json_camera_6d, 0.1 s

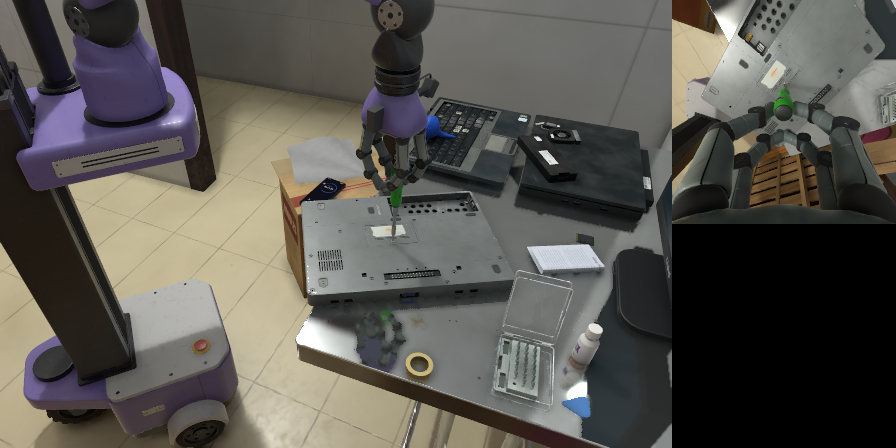R 83 -70 754, 1 76 65, 73 44 -53, 13, tips 18 -14 146, 18 15 145, -18 4 145, -18 -5 145. Camera 1311, -1 -77 -64
{"arm": {"position": [0.083, -0.070, 0.754], "rotation": [0.686, -0.479, 0.547, 0.727, 0.440, -0.527], "gripper": 0.013, "thumb": [0.018, -0.014, 0.146], "index": [0.018, 0.015, 0.145], "middle": [-0.018, 0.004, 0.145], "ring": [-0.018, -0.005, 0.145]}}

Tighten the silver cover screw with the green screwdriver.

{"arm": {"position": [0.078, -0.072, 0.760], "rotation": [0.933, -0.242, 0.267, 0.360, 0.603, -0.712], "gripper": 0.000, "thumb": [0.018, 0.011, 0.133], "index": [0.019, -0.022, 0.123], "middle": [-0.018, -0.030, 0.121], "ring": [-0.018, 0.028, 0.120]}}
